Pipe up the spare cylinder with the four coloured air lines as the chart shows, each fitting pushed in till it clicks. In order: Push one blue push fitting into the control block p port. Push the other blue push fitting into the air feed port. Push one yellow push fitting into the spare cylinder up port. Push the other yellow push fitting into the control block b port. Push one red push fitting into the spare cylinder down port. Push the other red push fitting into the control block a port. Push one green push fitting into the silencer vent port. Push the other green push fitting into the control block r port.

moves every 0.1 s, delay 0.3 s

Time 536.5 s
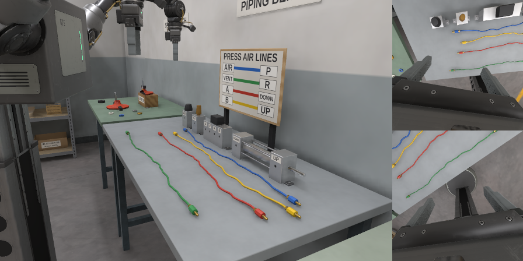C516 R454504463500600500508500400110e466422401 L477511580500600500508500400110e417428594

hold
R500498500 L500498500
R500493500e500493500 L500493500e500493500
R500486500e500486500 L500486500e500486500
R499480499e500480500 L499479499e500480500
R499475499e498477499 L499474499e499477499
R500474499e498476499 L500474500e499476498
R500477500e499478500 L500477500e500478499
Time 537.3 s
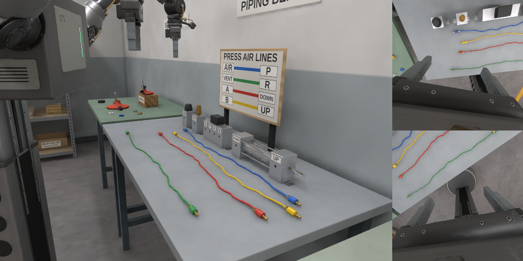C516 R454500463500600500508500400110e465419401 L477507581500600500508500400110e417426594

R500479500e500479500 L500479500e500479500
R500479501e500479500 L500479500e500479500
R500478500e500479500 L500479500e500479500
R500478500e500479500 L500478500e500479500
R500480499e500479500 L500479500e500479500
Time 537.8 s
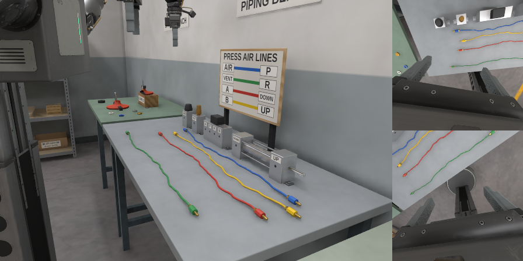C516 R454487463500600500508500400110e465408401 L477494580500600500508500400110e417414593

R500480499e500479500 L500479499e500479500
R500479500e500479500 L500479499e500479500
R500480500e501480501 L500480500e500480501
R500481500e501480501 L500481500e500480501
R499484500e503481501 L500484500e501481502
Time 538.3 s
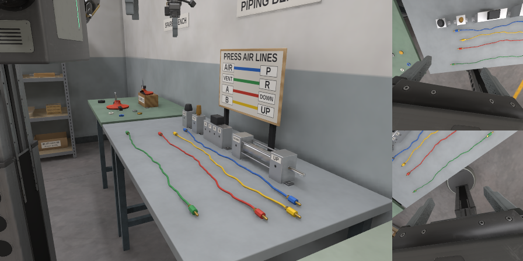C516 R454476463500600500508500400110e465397400 L477483580500600500508500400110e417403593

R499490500e503487502 L499490500e501487502
hold
hold
hold
hold
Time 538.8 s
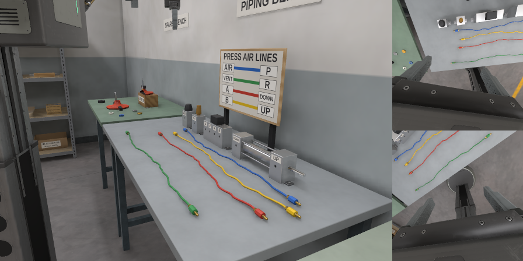C516 R454469463500600500508500400110e466387401 L477476580500600500508500400110e417394594

hold
hold
R500500500
R501500501501500500500
R502501502503501500500
R503502504504502501500
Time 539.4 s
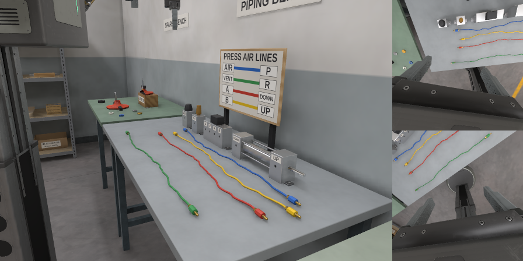C516 R454469463500600500508500400110e466387401 L477476580500600500508500400110e417393594

R504503505505503501500e510511494
R506503506507503501500e513515492
R507503508508504501500e515517489
R508503509510505502500e515519487
R509504510511506502500e517522485
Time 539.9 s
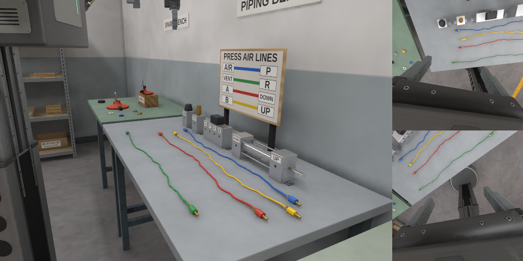C516 R455470464499600505505505400110e468390399 L477476580500600500508500400110e417394594

R510505510512507503500e518526483
R512505511513509503500e519530482
R515504511515511503500e518533480
R517504511516512504500e518537478
R519505509516514505500e516540477
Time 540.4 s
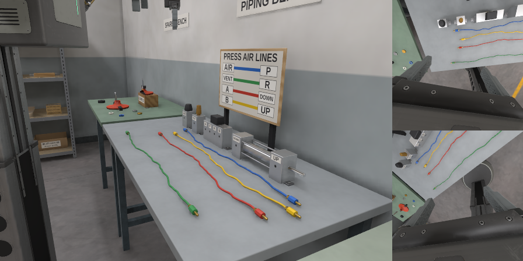C516 R459472469497597523495523403110e476400393 L477476581500600500508500400110e417393594

R523505508516516505500e515544475
R526505505517518505500e512546474
R529506502517520506500e510550471
R532508497518523507500e505552470
R536511492517525507500e502556468
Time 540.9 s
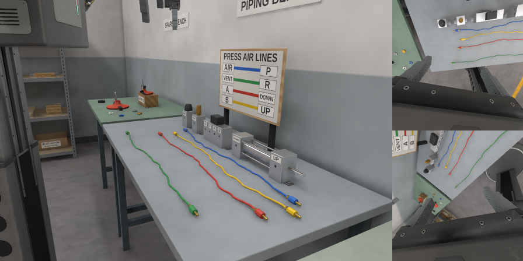C516 R469474474499587549471547416110e485420381 L477476580500600500508500400110e417394594

R538513487516526507500e498556468
R541517480516528507500e492556467 Le501498500
R541519474515530508500e487555465
R539523469515531509500e482554468
R537526466515532511500e478553470
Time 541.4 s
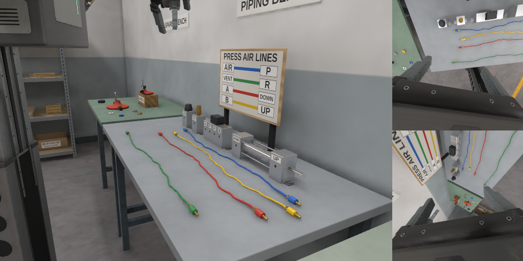C516 R486479472515569570437562453110e487447366 L477476580500600500508500400110e417393594

R533529466516533513500e475552473
R527531470518532517500e473550478
R522534475521533522500e472551483
R518535482525533526500e471549489
R514537487529533529500e469549494
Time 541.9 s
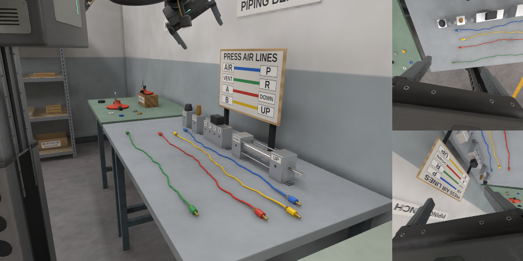C516 R506491456544555571416552512110e477475350 L477476580500600500508500400110e417393594

R512540489531534531500e467549497
R511543487532535532500e464548500 L500500500
R509547482532536533500e460545500
R507553476532539533500e457543500
R507555468533543532500e454540501
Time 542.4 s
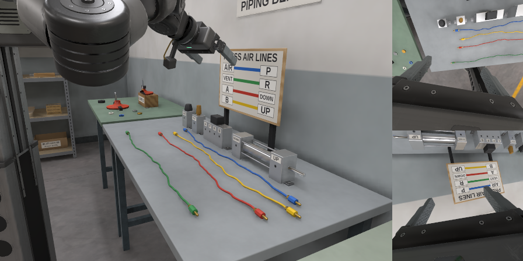C516 R515510446559549564431491571110e462500345 L477476580500600500508500400110e417393594

R508556458535549532500e452538503
R512549449536554530500
R515537444536556525500
R517525442535556520500
R516517442534554515500e479516512
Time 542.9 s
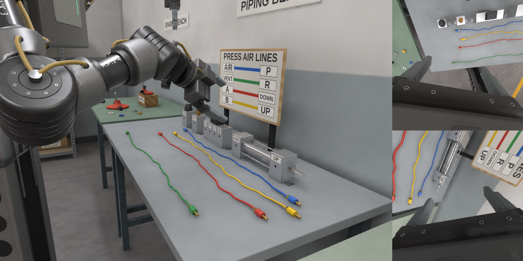C516 R520537432571554545514426566110e440521345 L477476580500600500508500400110e417393594

R514512442533553512500e485512511
R510509443532553509500e489511512
R505508445530552506500e491510513
R501508447529551504500e493509512
R496509450527548503500e494507510
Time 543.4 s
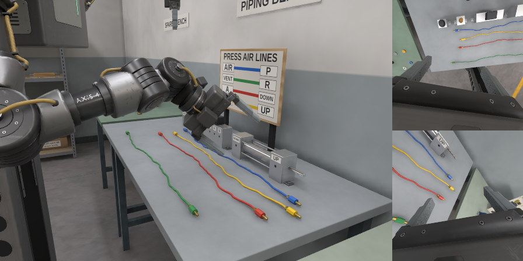C516 R527551402577564508563428469110e426531350 L477476580500600500508500400110e417393594

R492510452526548502500e496506509
R487512456525546501500e496505508
R484513460523544500500
R481513463521543500500
R479515469519541501500
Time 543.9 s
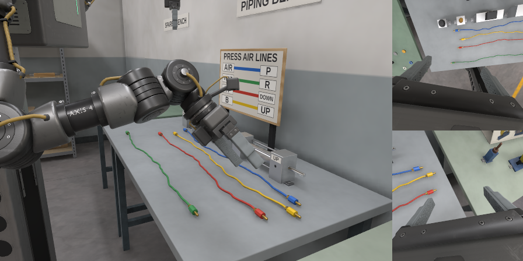C516 R525557374564573479506467406110e420536357 L477476580500600500508500400110e417393594

R478515473516539501500
R478514477514536500500
R477513479513534500500e495503506
R477513483512531500500e495504509
R478512486510528501500e496503507
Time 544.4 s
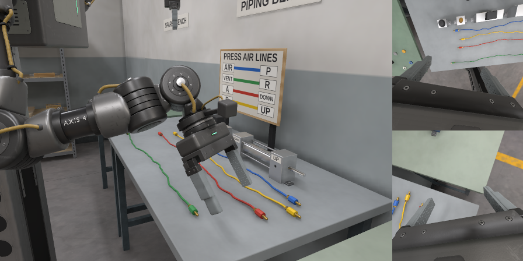C516 R515565356542584467437501422110e417539362 L477476580500600500508500400110e417393594

R480511489508525501500e497503505
R483510491507522501500
R485508493506519501500
R487506494504515501500
R489505495503512501500
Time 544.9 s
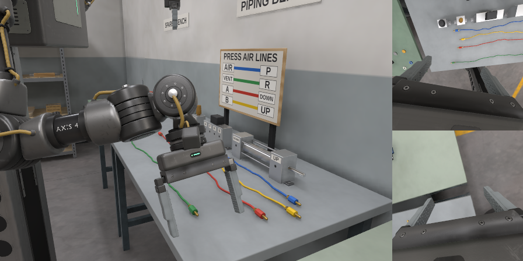C516 R503572348524591467406512467110e415541365 L477476580500600500508500400110e417393594

R492504497502509500500
R495502499502505500500
R498501499
hold
R500500500
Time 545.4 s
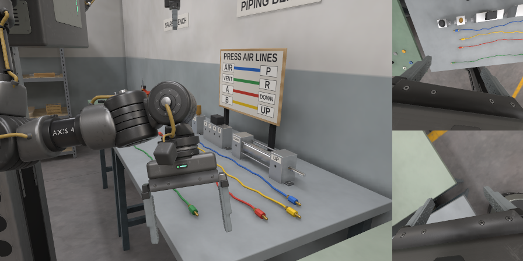C516 R497575345514594469401513494110e413541366 L477476580500600500508500400110e417393594

hold
hold
B502500501
R500500500 B512500504
B528500508
B541500512
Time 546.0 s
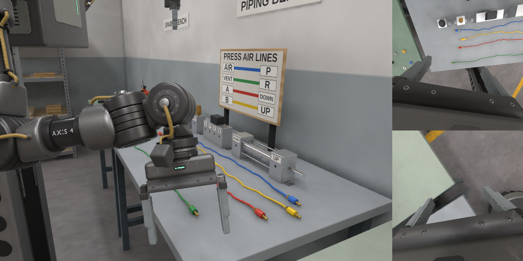C516 R496575345514594470401513495110e413542366 L477476580500600500508500400110e417393594

B545501514
B541501513
B529500508
B511500504
R492496498500501499500 B501500512
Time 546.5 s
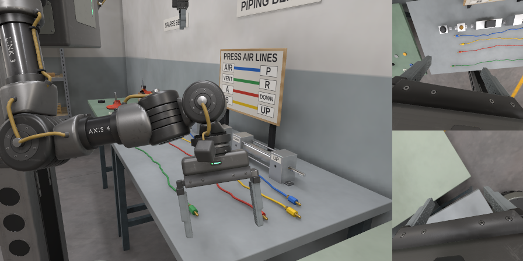C516 R515575350515594470401513492110e431542369 L488476585500600500511500401110e427393596

B499500526
R496497500500500499500 L493497500 B499500543
R503501503 B499500555
R506502505 L506504505 B500500565
B501500569
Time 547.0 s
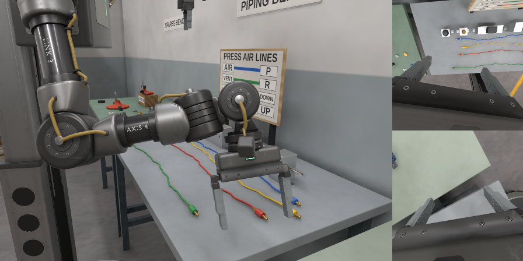C516 R527575357516594471402513488110e443542372 L488475590500600500516500401110e428393599

B500500569
B500500564
B500500556
R501501499 B500500543
L505501500 B500500526
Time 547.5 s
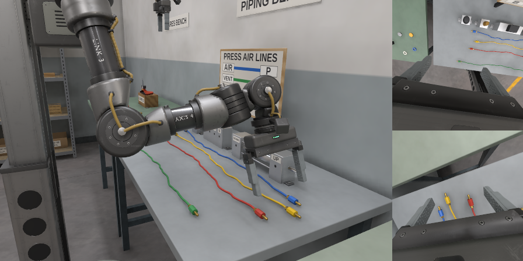C516 R549575391522594475407513465110e463542385 L457476609500600500538500408110e395393602

R502502499 B500500511
R500501497 L502500498
R499500497 L500499498
hold
hold
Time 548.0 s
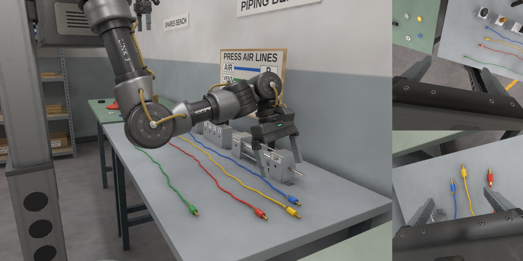C516 R557575412526594478413513453110e473542395 L436476616500600500550500414110e376393601

hold
hold
hold
hold
hold
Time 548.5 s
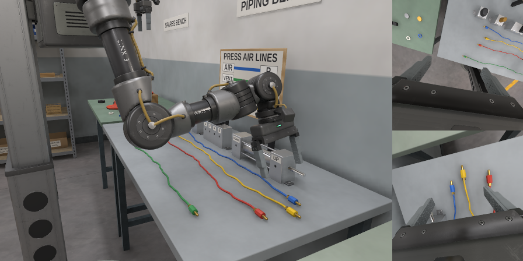C516 R557575411526594479413513453110e472542394 L437476615500600500550500414110e376393601

L500501501500501499500
L500504503500503498500
L500507506500506496500
L500511508500509493500e485509506
L501514510500512490500e479512507
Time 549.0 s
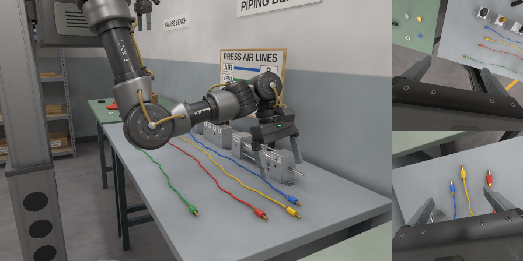C516 R557575411526594479413513453110e473542394 L437476615500600500550500413110e376394601

L502517511501515488500e475517509
L504521511502518485500e472523510
L507523510503519483500e468528511
L510525509504520480500e466533512
L514525506506521477500e465538511
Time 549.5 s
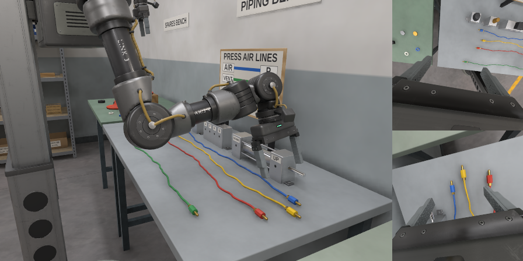C516 R557575411526594479413513453110e472542394 L437482619514599499533494406110e368399604

L518526502509521474500e464545510
L522524499511519473500e465551509
L524523497512515472500e469559508
L522526499511506475500e472564506
L515535505506494480500
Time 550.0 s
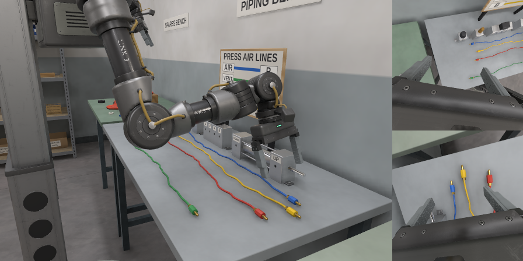C516 R557575411526594479413513453110e473542394 L444495623548588496495498400110e351417610

L504550512499481488500
L494564515493472495500
L489569512489467498500
L492564506488465497500e496572487
L497555500488464494500e501571482
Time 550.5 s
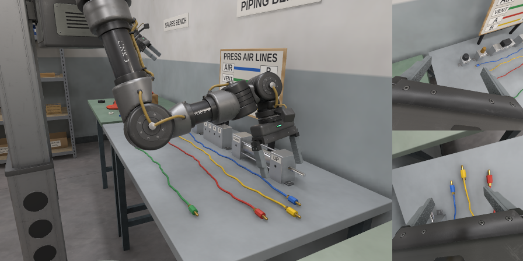C516 R557575411526594479413513453110e473542394 L452512625576564506496514401110e339449613

L502546495488464492500e506570478
L502543489486464492500e510569474
L501541483486465494500e514565472
L500539476486467495500e518560470
L500536470485469497500e520555468
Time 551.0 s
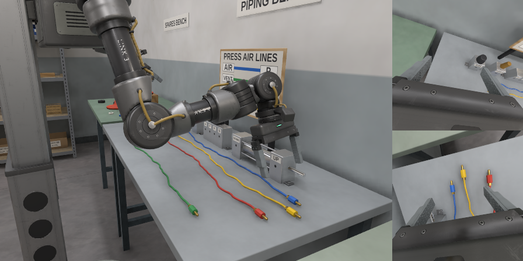C516 R557575411526594479413513453110e472541394 L450542627569563537553492416110e338487606

L500534463484471498500e523550466
L500530460485473499500e524543467
L500528456485476501500e524539468
L500523456486479502500
L500517458488482502500
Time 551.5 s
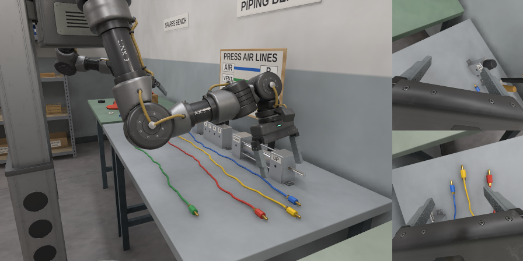C516 R557575411526594479413513453110e473542394 L450561615547570553588470463110e347516590

L500515458488484503500e521524473
L500511463489486503500
L501508468491489503500
L501505473493492502500
L500503480495494502500
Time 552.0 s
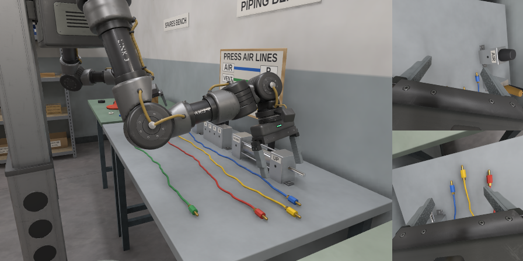C516 R557575411526594479413513453110e472542394 L450573592525584548595469504110e359532575

L499502488
L500501495498498501500
hold
hold
R500500500500500500460 L501500500500500500460
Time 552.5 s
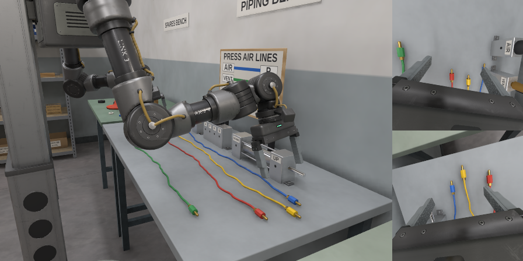C516 R557575411526594479413513453110e473542394 L450575580516590541594474521110e365538567

R501501501500500500460 L506501500500500500460
R503503502500500501460 L513502501500500500460
R507507503500501502500 L525505502499498499460
R510511505500502503460 L536507503498497499460
R511513506500502504460 L543509503498496499470
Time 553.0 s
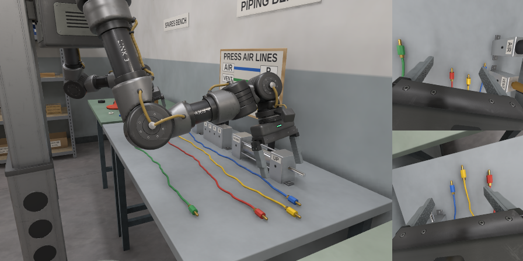C516 R557575411526594479413513453109e473542394 L451575579515590540594475522095e366539566

R510514506499502504470 L546510503498495499500
R509514505499502504500 L546511503497495498500
R508514504500502504500 L544512503497496498500
R506514503500502504500 L538512502497496499500
R504512503500503504500 L531512502498495499500
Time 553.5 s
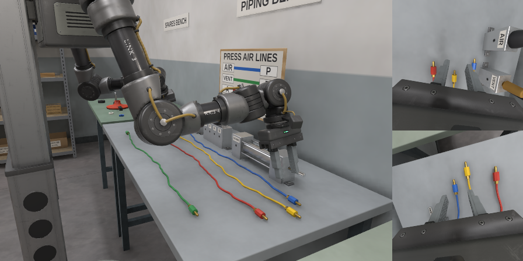C516 R561581414520595477411508455037e479540398 L469579581514591538592474528036e384541564

R502509502500502503500 L520511501498496498500
R501505501500501502500 L510509501
L502505500499499499500
hold
hold
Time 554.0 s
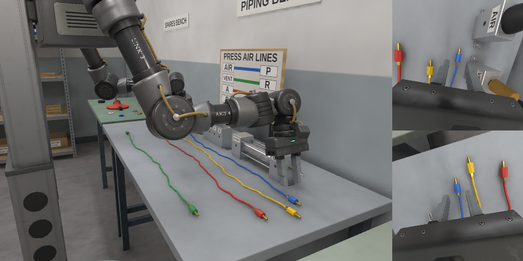C516 R564588415512596476409501459036e484539403 L487586582513593535589474537036e402539560

L500500500
hold
R500503499500501500489 L500503501500500500489
R500507498 L501507502
R501511498 L502511504
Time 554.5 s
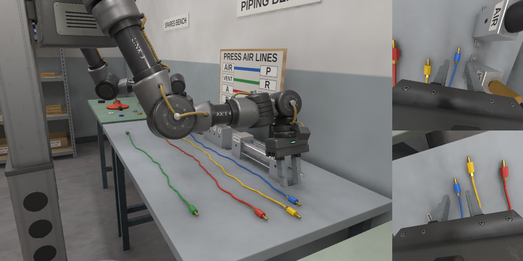C516 R564588415511597476409500459036e485539403 L488587582513593534589473538036e403539559

R502515497 L502515505
R502518496 L502516506
R502518496 L502517507501499500500
R502514496 L502513506
R501509497 L501509504
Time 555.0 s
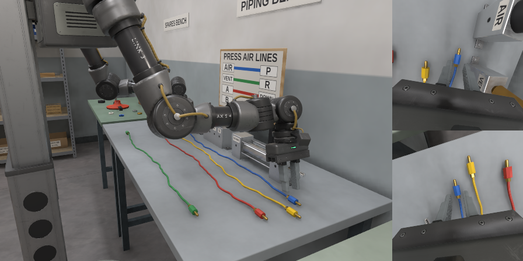C516 R565592414511597476408500460025e485539404 L488591583513593534589474538025e403539559

R500505499 L499505501500500501500
L496502498499500502500
L492502496497500506500
L488503494494500512500
R500500499 L488503493493500515500
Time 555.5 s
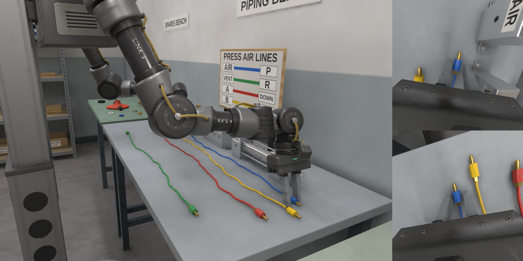C516 R565599413511597476408500460025e485539404 L489598586512593535588474539025e405539559

L489502494494500515500
L493501496496500510500
L497500498497500505500
hold
hold
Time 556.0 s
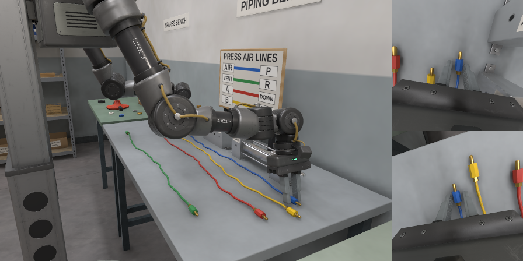C516 R565599413511597476408500460025e485539404 L484599583494596527592495540025e411538556

hold
R500500500500500500475 L500500500501500500475
hold
L500500500500500500500
hold
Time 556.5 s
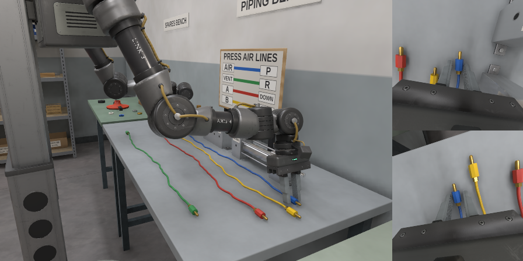C516 R565599413511597476408500460025e485539404 L483599582490596524592500540025e413538555

R500499500
R497494499500499500500 L499498500500501500500
R493486500500497499500 L499496500500503500500
R485477508500492498500 L498492500500507500500
R478472518500488498500 L497488499500512500500
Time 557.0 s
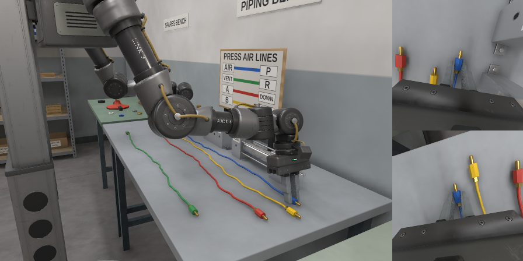C516 R565599413511597476408500460016e485539404 L483599582490596525592500540016e413538555

R474476532500485498500 L496486499500515500500
R473483543500484499500 L496486500500516500500
R474490550500483499500 L497486501500516500500
R475493551500483499500 L497486501500516500500
R476494551501484499500 L497486502500516500500
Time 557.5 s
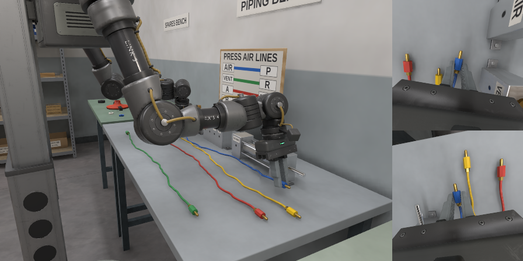C516 R557588419518596478416503446016e476542401 L482594582494596526597500525016e409539556

R476495551501484500500 L496487504500515501500
R476496552501484500500 L496488506499515501500
R477496552501483499500 L496489508499516500500
R478497551501483499500 L496491510500516500500
R477497552500484500500 L496492512500516500500
